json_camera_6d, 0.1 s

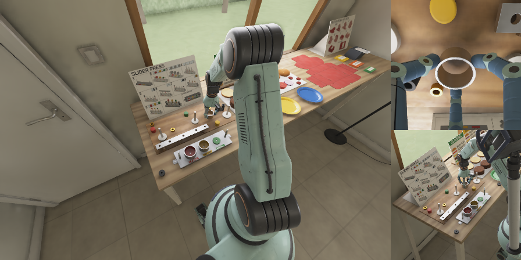R 91 -107 837, 0 58 82, -100 -3 2, 48, tips 0 -33 146, 27 16 146, -27 16 146. Base. Head -30 55. Camera 670, 0 -58 -82
{"arm": {"position": [0.091, -0.107, 0.837], "rotation": [-0.035, 0.815, -0.579, -0.999, -0.025, 0.024], "gripper": 0.048, "thumb": [0.000, -0.033, 0.146], "index": [0.027, 0.016, 0.146], "middle": [-0.027, 0.016, 0.146]}, "base": [0.000, 0.000, 0.000], "head": [-0.524, 0.955]}

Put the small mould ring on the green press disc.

{"arm": {"position": [0.094, -0.113, 0.803], "rotation": [-0.035, 0.814, -0.579, -0.999, -0.025, 0.024], "gripper": 0.033, "thumb": [0.000, -0.023, 0.144], "index": [0.014, 0.008, 0.142], "middle": [-0.014, 0.008, 0.142]}, "base": [0.000, 0.000, 0.000], "head": [-0.524, 0.955]}
